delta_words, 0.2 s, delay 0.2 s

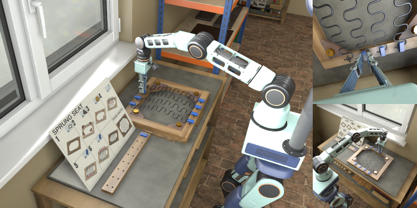R -24 986 1439, 0 100 0, -38 0 -92, 15. Base. Camera 1070, 3 60 80, 100 -5 0

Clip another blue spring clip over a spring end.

R down 10 close 7 B500500500
